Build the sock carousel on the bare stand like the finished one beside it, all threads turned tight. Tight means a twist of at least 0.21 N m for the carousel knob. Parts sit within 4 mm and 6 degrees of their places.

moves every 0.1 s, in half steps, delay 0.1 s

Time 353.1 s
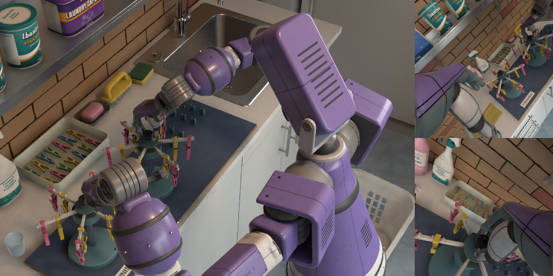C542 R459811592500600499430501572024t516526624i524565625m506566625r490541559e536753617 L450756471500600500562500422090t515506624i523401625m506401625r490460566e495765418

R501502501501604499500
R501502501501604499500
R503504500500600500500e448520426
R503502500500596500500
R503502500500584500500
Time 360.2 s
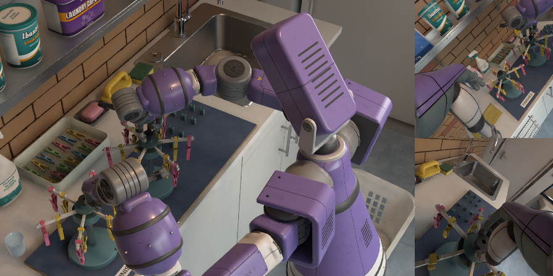C542 R459811592499600500548500588027t513525624i523567625m506566625r490543556e518759591 L450756471500600500562500422090t515506624i523401625m506401625r490460566e495764418

R500502500499496499500t500499500i500502500m500502500
R501502499499494499500t500498500i500503500m500503500
R501500499499480499500t501496500i500504500m500504500
R499500499499456499500m500503500e519472532
R500500500500430500500t501498500m500503500r500499504
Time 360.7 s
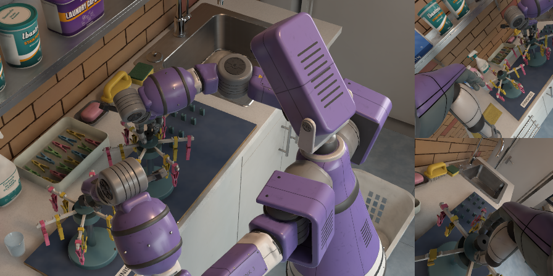C542 R458811592500600500533500594036t514521624i524571625m506571625r490543556e520756594 L450756471500600500562500422090t515506624i523401625m506401625r490460566e495764418

R501500501500412500500i500501500r500499505
R500498500500404500500t501500500i500501500r500499505e549472571
R501500499499398499500r500499505
R501500499499400499500i500501500m500501500r500499505
R500500500500402500500r500499504
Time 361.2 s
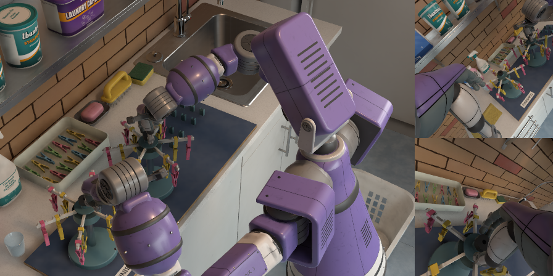C542 R459811592501600500450500587038t515520624i524573625m506573625r490541564e533750613 L450756471500600500562500422090t515506624i523401625m506401625r490460566e495765418

R500498500500400500500
R501498499500398500500
R500500500497400500500e557518550
R500502500497400500500
R499500501499402501500
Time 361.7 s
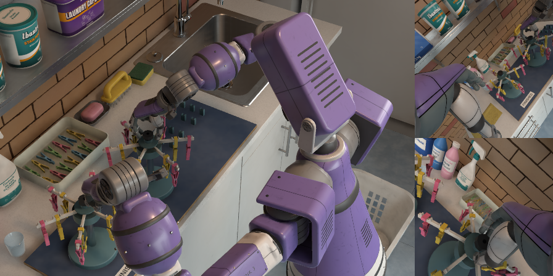C542 R459811592501600501401501514038t515520624i524573625m506573625r490540566e548754627 L450756471500600500562500422090t515506624i523401625m506401625r490460566e495764418

R499500501500406500500
R499500501499412499500
R500500500499412499500
R501500501500410500500
R501500501499412501500
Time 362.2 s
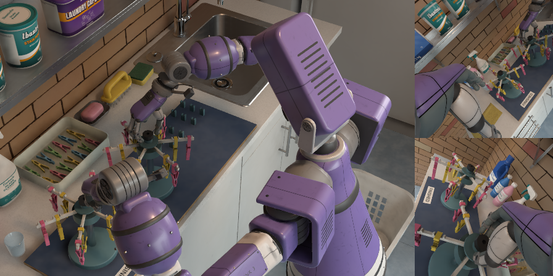C542 R459811592500600501422501437038t515520624i524573625m506573625r490540566e547764628 L450756471500600500562500422090t515506624i523401625m506401625r490460566e495765418

R500500500499424501500
R500502497500450500500
R499500499501480501500
R501500501500496500500
hold
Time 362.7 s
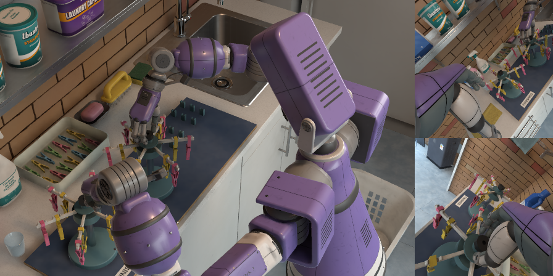C542 R459811592499600500450500413038t515520624i524573625m506573625r490540566e541768623 L450756471500600500562500422090t515506624i523401625m506401625r490460566e495764418

hold
R497500500503502500500t500502500i500498500m500498500
R497500500503504500500t500505500i500495500m500496500
R500500500500504500500m500496500
R501502501500504500500t500504500i500495500m500496500
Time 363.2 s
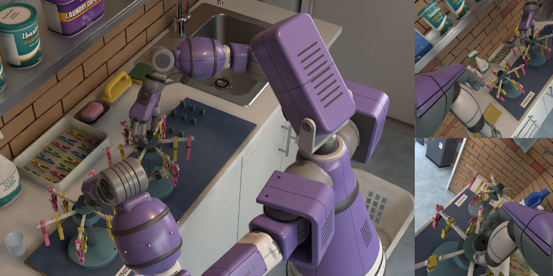C542 R459811592500600501449500414031t515524624i524569625m506570625r490540566e541768623 L450756471500600500562500422090t515506624i523401625m506401625r490460566e495765418

R500500500500506500500t500504500i500495500m501496500
R500500500500512500500t500499500i500495500m501496500
R500500500500534500500i500501500m500495500
R499500501500560500500t501504499i500498499m500499499e537478526
R500500503500578500500t501512497i499495498m499496498r500500498
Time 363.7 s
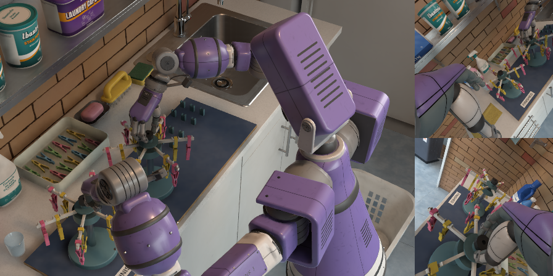C542 R459811592500600501429501429028t515524624i524567625m506567626r490540566e545766627 L450756471500600500562500422090t515506624i523401625m506401625r490460566e495764418

R501500501499584501500t502518496i499491498m500493497r500500497
R501502499499586501500t502518496i498490498m500491497
R501502499500588500500t502516496r500500497
R500502500500592500500i498490497r500500497e489480491
R500502500500598500500
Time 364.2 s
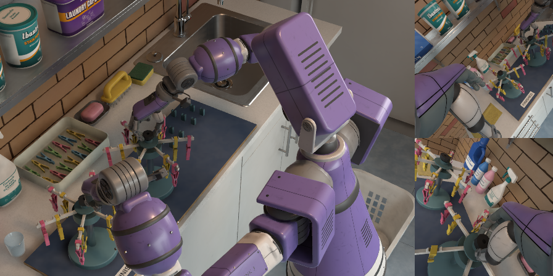C542 R459811592500600501400500498024t514527624i524566626m507566625r490540561e549758628 L450756471500600500562500422090t515506624i523401625m506401625r490460566e495764418

R500504500500602500500r500500497
R500502500500602500500
R500502500500604500500e437486444
R500502500500604500500m499492497r500501498
R500502500501602499500e434488428
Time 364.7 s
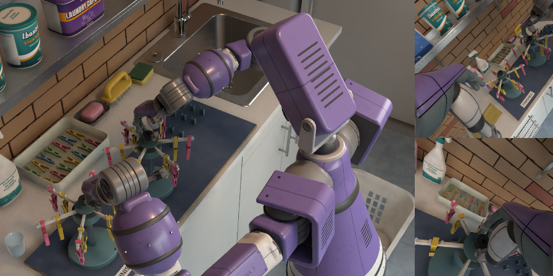C542 R459811592500600500437500578024t514527624i524566625m506566625r490541558e536755617 L450756471500600500562500422090t515506624i523401625m506401625r490460566e495764418

R500504500501602499500
R500502500501602499500t503517495r500501499e442508423
R500502500500602500500
R500502500500596500500
R501502499500586500500
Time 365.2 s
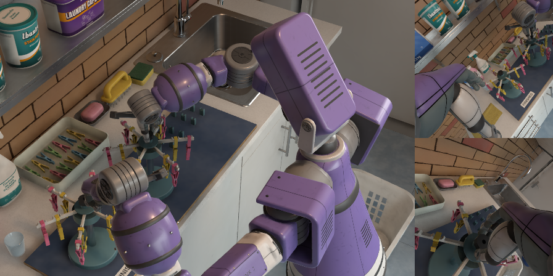C542 R459811592500600500515500599024t514527624i524565625m506566625r490542556e524756601 L450756471500600500562500422090t515506624i523401625m506401625r490460566e495764418

R501502499500564500500e474512442
R500502500500532500500
hold
hold
hold
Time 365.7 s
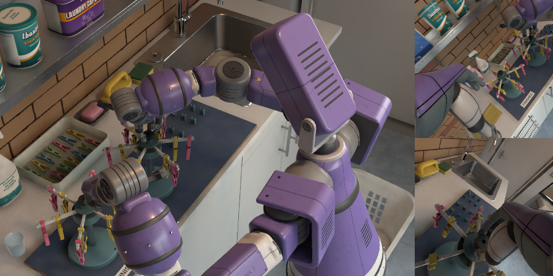C542 R459811592500600500550500587024t515527624i524566625m506566625r490542556e518759590 L450756471500600500562500422090t515506624i523401625m506401625r490460566e495764418

Rt501509498i499494499m500496499r500501500
R500502500500496500500t500501500i500499500m500499500r500501500
Rt500499500i500501500m500501500r500499500
R500502500500494500500t500499500i500502500m500502500r500499500
R500502500499492499500t500498500i500502500m500502500
R500500500500488500500t500498500i500502500m500503500
